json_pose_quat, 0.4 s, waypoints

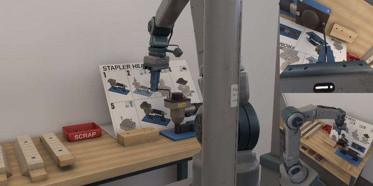R 525 -102 181, 10 6 -99, -46 89 1, 3. Camera -392 457 355, 87 -47 -18, -48 -88 -3
{"arm": {"position": [0.525, -0.102, 0.181], "rotation": [0.056, -0.234, 0.971, 0.019], "gripper": 0.003}}

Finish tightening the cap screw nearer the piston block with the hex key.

{"arm": {"position": [0.533, -0.137, 0.180], "rotation": [0.059, 0.042, 0.997, -0.003], "gripper": 0.000}}
